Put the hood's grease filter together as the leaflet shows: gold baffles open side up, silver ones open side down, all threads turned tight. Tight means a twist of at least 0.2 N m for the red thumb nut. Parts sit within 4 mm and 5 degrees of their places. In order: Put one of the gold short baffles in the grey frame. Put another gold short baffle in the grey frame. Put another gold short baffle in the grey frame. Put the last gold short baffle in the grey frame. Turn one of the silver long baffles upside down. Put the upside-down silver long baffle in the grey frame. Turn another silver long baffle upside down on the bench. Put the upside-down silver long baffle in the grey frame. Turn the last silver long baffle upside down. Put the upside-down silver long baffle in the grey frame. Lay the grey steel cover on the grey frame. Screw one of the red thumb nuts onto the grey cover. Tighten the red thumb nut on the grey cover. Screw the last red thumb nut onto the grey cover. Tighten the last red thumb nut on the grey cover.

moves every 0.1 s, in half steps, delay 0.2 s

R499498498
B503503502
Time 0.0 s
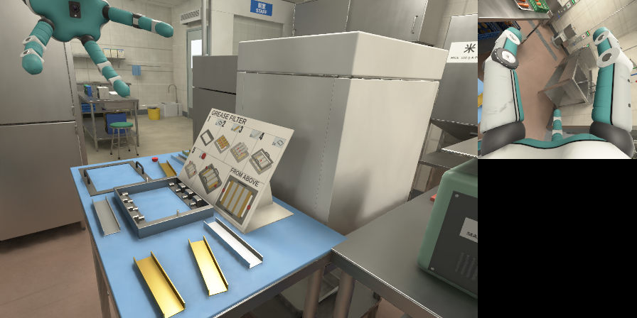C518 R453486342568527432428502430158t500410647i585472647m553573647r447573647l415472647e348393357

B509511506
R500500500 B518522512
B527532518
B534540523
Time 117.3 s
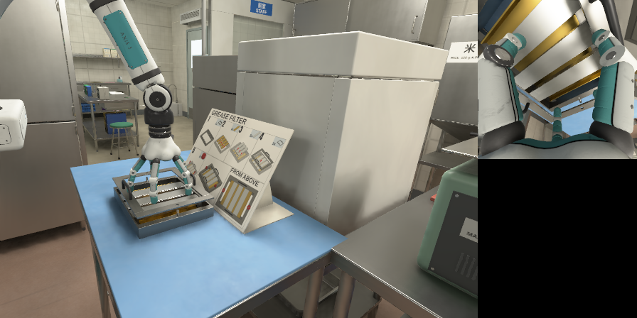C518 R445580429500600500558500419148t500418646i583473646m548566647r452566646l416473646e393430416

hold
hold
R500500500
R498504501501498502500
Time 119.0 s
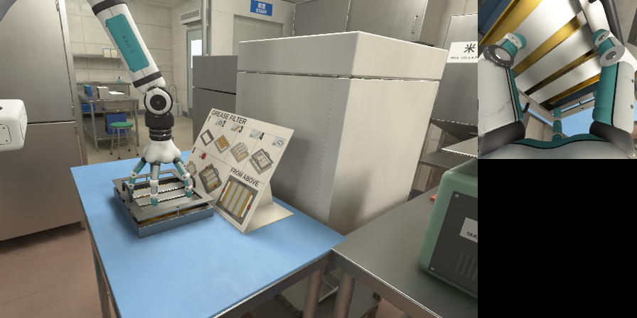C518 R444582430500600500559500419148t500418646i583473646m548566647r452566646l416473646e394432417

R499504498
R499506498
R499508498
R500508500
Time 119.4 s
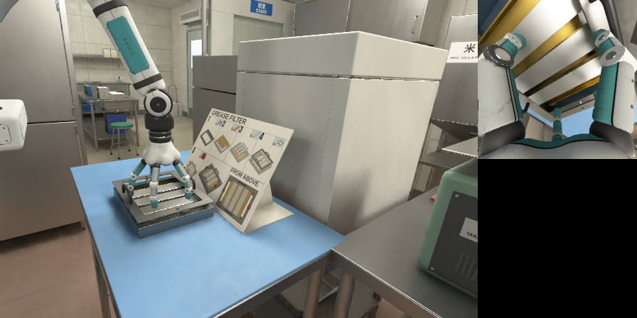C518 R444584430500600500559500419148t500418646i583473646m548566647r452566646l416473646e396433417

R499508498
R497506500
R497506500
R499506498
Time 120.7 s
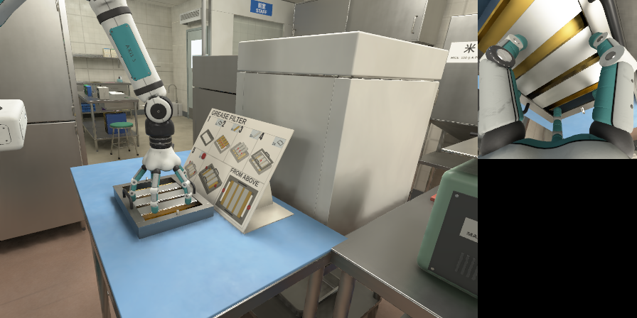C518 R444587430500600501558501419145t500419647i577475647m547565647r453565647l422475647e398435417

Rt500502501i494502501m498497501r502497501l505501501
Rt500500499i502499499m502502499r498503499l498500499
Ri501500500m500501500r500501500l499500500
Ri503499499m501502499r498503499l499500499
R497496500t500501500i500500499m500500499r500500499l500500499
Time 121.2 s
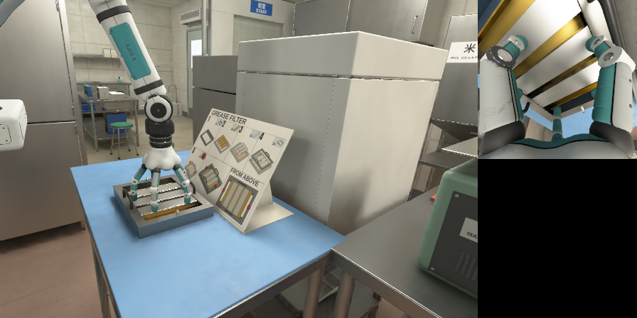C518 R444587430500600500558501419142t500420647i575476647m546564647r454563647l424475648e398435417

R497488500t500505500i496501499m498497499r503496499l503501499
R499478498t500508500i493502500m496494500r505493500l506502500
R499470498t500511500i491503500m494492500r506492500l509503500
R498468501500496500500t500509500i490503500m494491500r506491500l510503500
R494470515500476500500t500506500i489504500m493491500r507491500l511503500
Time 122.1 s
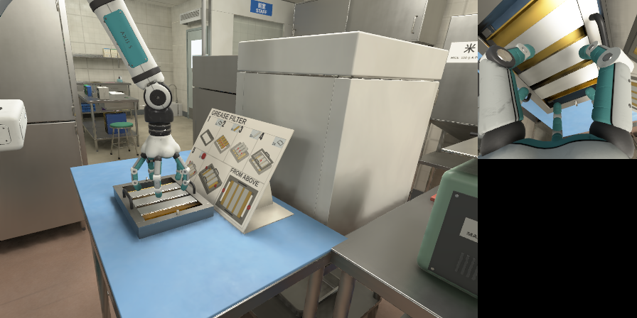C518 R443579433500600500571500430111t500434647i560481647m537551647r464550646l439480647e391430418

R473478570500402500500t500508500i489503500m493490500r507490500l511504500
R473480570502402499500t500509500i489503500m493490500r507490500l511504500
R473482570503402500500t500510500i489504500m493490500r507490500l511504500
R473486570501402502500t500510500i489504500m493490500r507491500l512503500
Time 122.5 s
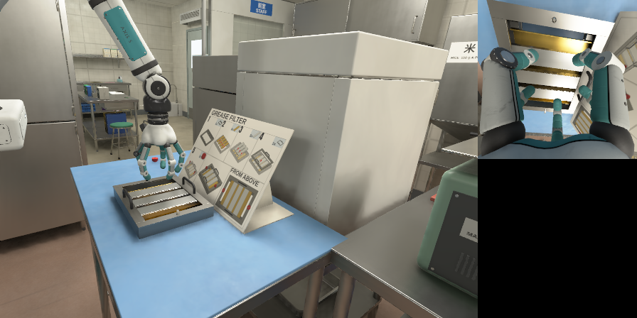C518 R438574448500600500600500492087t500442647i547485647m528540647r472539646l452484647e386427424

R474490569500402500500t500510500i489504500m493491500r507491500l512503500
R473494570500404500500t500511500i489503500m496494500r504495500l512503500
R473496570501404502500t500511500i495502500m497496500r503496500l505502500
R473498570501402502500t500511500i496501500m498496500r502497500l505502500
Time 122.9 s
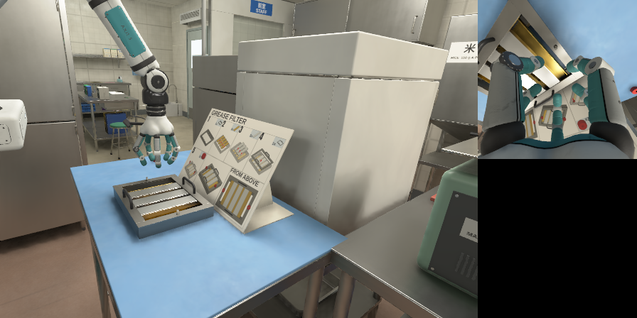C518 R431571465500600500574500568057t500456647i533489647m519527647r481527647l467489647e381427432

R473500570501402502500t500508500i499500500m500499500r500499500l501501500
R471502571501404502500t500505498i489503496m494492496r506492496l511504496
R474504572501406502500t500501500i499501500m499499500r501499500l501500500
R474502572502406499500t500503500
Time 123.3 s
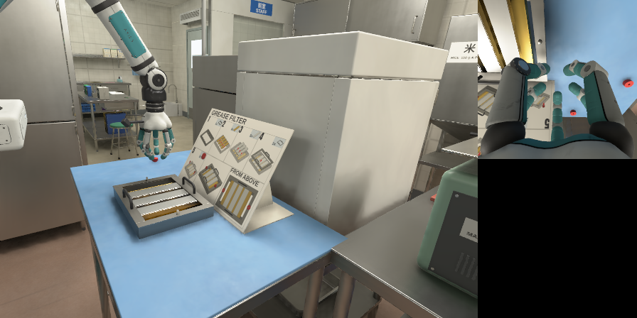C518 R426571479500600500519500598045t500468647i528491647m517524647r483524647l472491647e379429437

R473504570502404499500t500506498i494502497m496495497r503495497l506502497
R473506570501406502500t500500501i502499501m501501501r499501501l498500501
R474510569501406502500t500499500i500499500m500501500r499500500l499500500
R474514569501408502500t500499501i505498502m503504502r497504502l495498502
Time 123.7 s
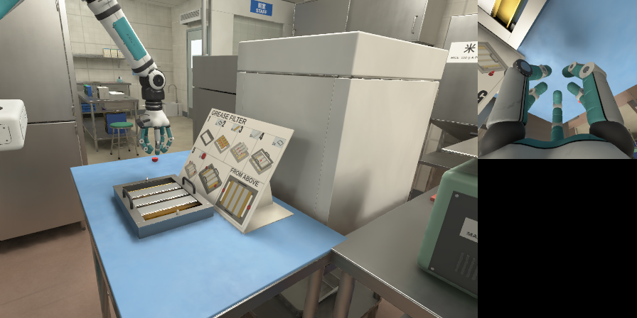C518 R420573497500600499443501582034t500473645i522493645m514519645r486520644l478493645e377433448

R473518567503408500500
R472520566503408500500r499501501
R475522566501408502500
R475524566500410500500
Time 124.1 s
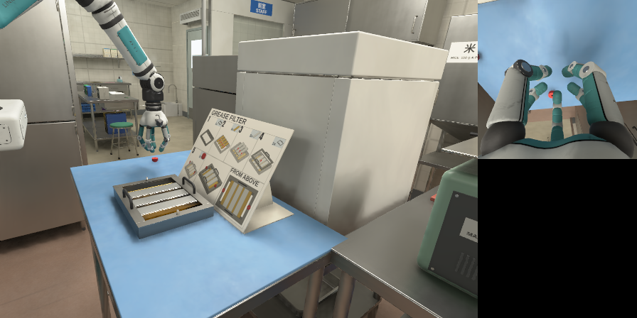C518 R414576512499600499404500527040t500472646i526491646m516522646r484522646l474491646e375439457

R475526566503412500500
R475526563503414500500
R478526558503420500500
R484526540503442500500
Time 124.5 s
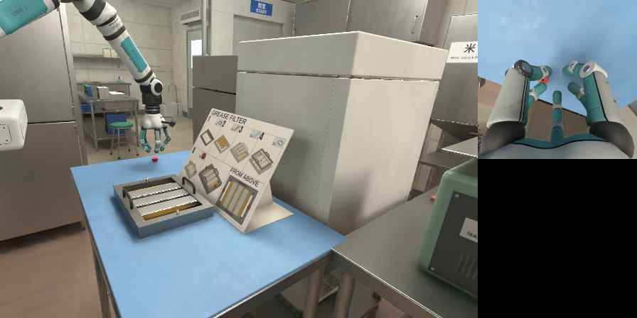C518 R409581525499600499405499469040t500472646i527491646m516523646r483523647l473491647e374446464

R490524522503468500500
R496514508502486499500
R500504500502496499500
R500498497
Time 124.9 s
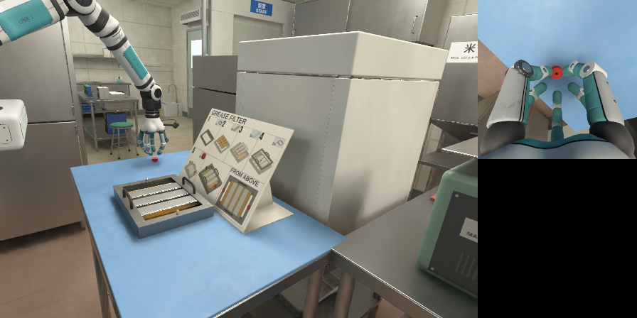C518 R405588535499600499428499431040t500472646i527491646m516523646r483523647l473491647e373454470

hold
hold
hold
hold
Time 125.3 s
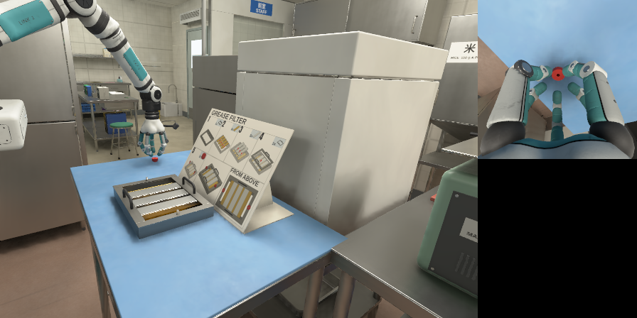C518 R405588535500600500428500430040t500472646i527491646m516523646r483523647l473491647e373453470

R500496494
hold
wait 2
R500516497
R502532499500502500500
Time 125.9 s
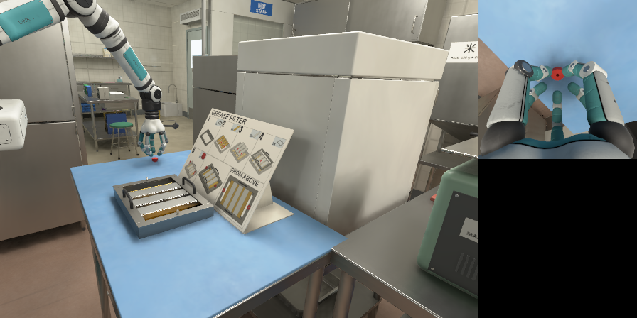C518 R406588535500600500428500430040t500472646i527491646m516523646r483523647l473491647e373453470

R502536499
R500528497
R499516496
hold
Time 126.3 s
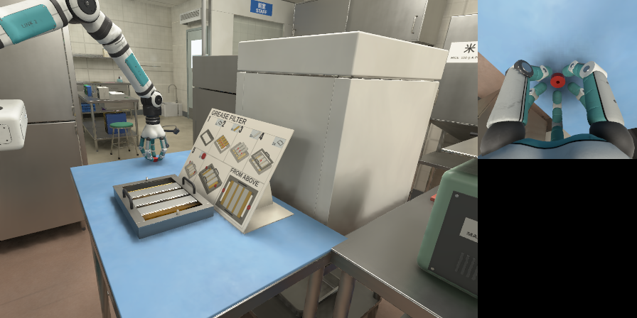C518 R406594535500600500427500431040t500472646i527491646m516523646r483523647l473491647e374457472

hold
Ri499501500m499499500r501499500l502501500
Rt500504500i495502500m497496500r503496500l505502500
R500496497t500508500i492503500m495493500r505493500l508503500
Rt500510500i490503500m494491500r507491500l510503500
Rt500505501i495502500m497496500r504495500l505502500
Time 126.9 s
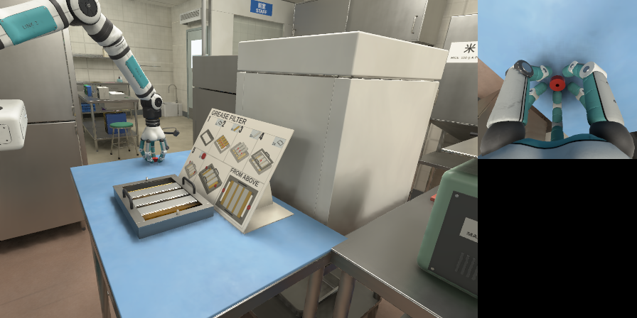C518 R406596535500600500428500431038t500473646i525492647m516522646r484521647l475492647e375458473

Rt500504501i495502500m497496500r503496500l505502500
Rt500503498i495502497m496495497r504495497l506502497
Rt500507495i489504493m493490493r507490493l512504493
Rt500510493i485505490m490487490r510487490l516505490
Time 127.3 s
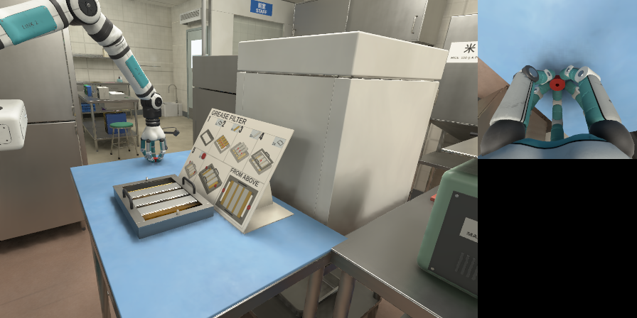C518 R406596535500600500428500431024t500480648i519494648m512516648r488516648l481494648e375458472

hold
Ri486505492m492488492r509488492
hold
Rl515504491
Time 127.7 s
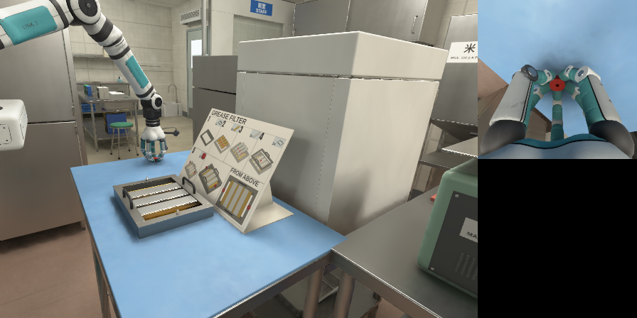C518 R406596535500600500428500431021t500481646i518494646m511515646r489514646l482495647e375458473

hold
hold
R500482497
R501466492
R509458455500504500500r508488492l515503492
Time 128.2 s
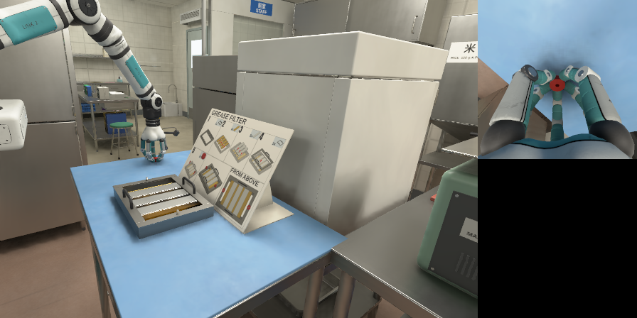C518 R406596535500600500428500431021t500481646i518494646m511515646r489514646l482495646e375458473

R517462415498508501500
R524466388497510503500
R524470377498512501500
R526472373498514501500
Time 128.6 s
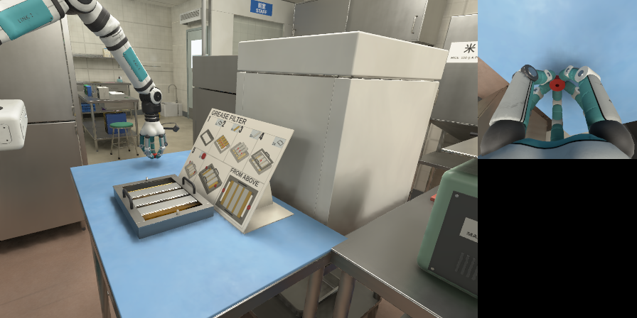C518 R408589526500600500426499433021t500481646i518494646m511515646r489514646l482494646e375450466

R525474372498516501500
R525480372498518501500
R525482372499520498500
R526486370499522498500
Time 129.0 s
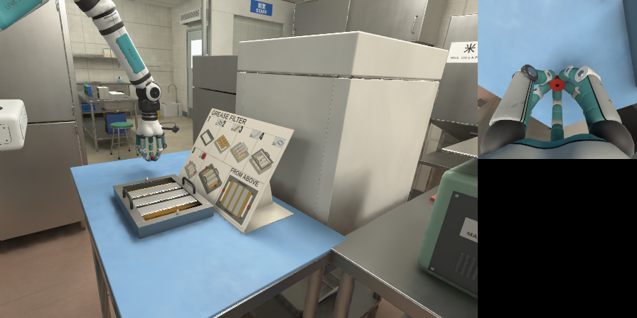C518 R414583500498600499419498441021t500481646i518494646m511515646r489514646l482494646e378437452

R525488374499524498500
R522498393500522497500
R517506415500516497500
R510506453500510500500
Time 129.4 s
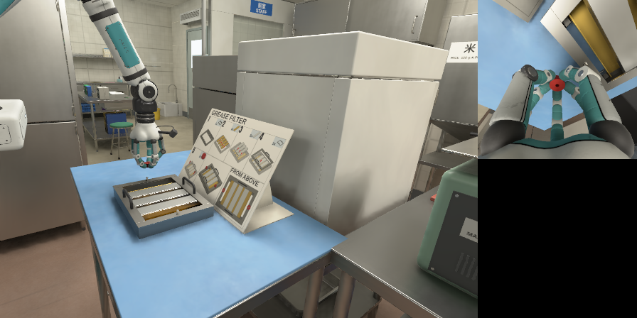C518 R420580470499600500410499457021t500481646i518494646m511515646r489514646l482494646e381429436

R501502483
R499500498499500498500
hold
Ri487506493m493487493l515503492
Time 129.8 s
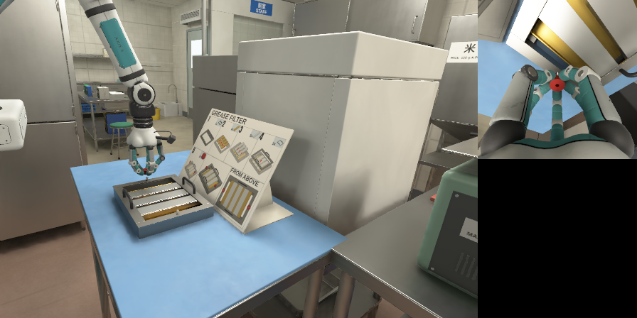C518 R422581461499600501407499463021t500481646i518494646m511515646r489514646l482494646e383429433

hold
R500502497
R500508497500498500500
R502510499
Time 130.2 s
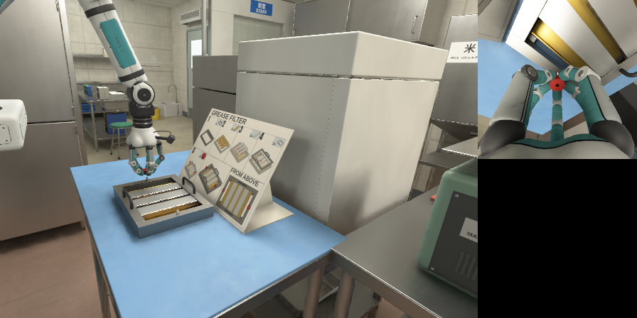C518 R421581462500600500407500463021t500481646i518494646m511515646r489514646l483494646e382429433

R502508499
R500508497
R499510496
R499510496
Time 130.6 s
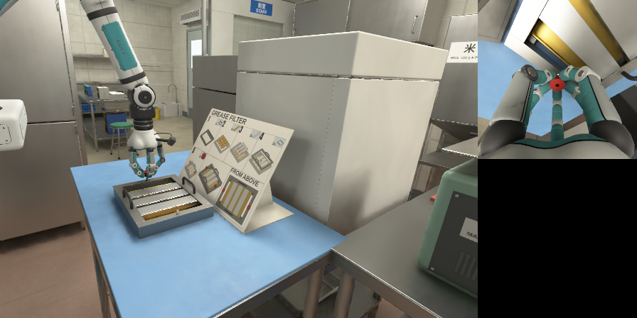C518 R422583462500600500408500462021t500481646i518494646m511515646r489514646l483494646e384430434

R499508498
R499508498
R500506497
R500504497
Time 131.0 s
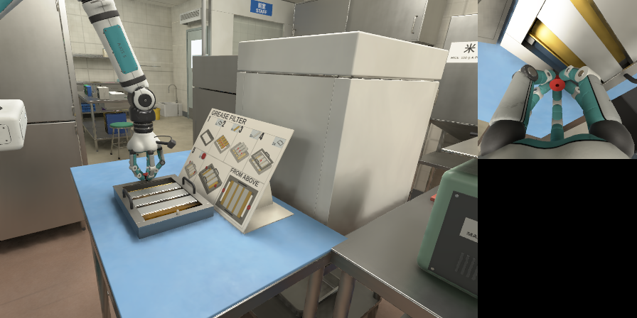C518 R422585461500600500408500462021t500481646i518494646m511515646r489514646l483494646e385431435

R500502497
R500504497
hold
Ri486505492m492487492r508489493l515502492
